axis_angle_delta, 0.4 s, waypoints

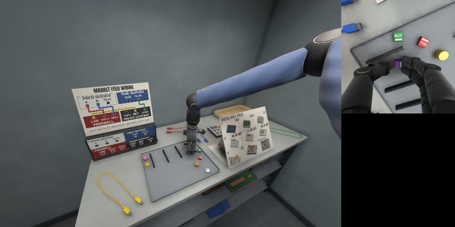R 725 -51 27, 0 0 -100, -100 -6 0, 16, tips 0 -20 176, 15 18 178, -15 19 178. Base. Camera 147 7 595, 88 11 -46, 12 -99 0

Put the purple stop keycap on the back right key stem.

position: 5.2 -1.2 6.1; rotation: -0.06 1.00 -0.04 0.5; gripper: 0.2; thumb: 0.0 0.5 -0.2; index: 0.0 -0.4 -0.1; middle: 0.0 -0.3 -0.1
base: 0.0 0.0 0.0
